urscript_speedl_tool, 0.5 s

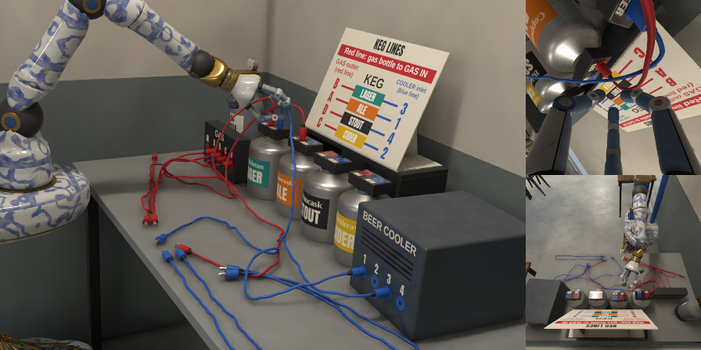R 82 432 1762, 90 43 5, 39 -86 33, 25, tips 0 -22 147, 17 10 146, -16 10 147. Base. Camera 1478, 2 33 94, 100 -6 0

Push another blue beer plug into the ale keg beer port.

speedl(in_tool([-0.005, 0.016, -0.084, 0.00, 0.00, 0.00]), a=5)
rq_move(215)
set_thumb([0.000, 0.000, 0.000])
set_index([-0.003, -0.001, 0.000])
set_middle([0.000, 0.000, 0.000])
set_base([0.000, 0.000, 0.000])
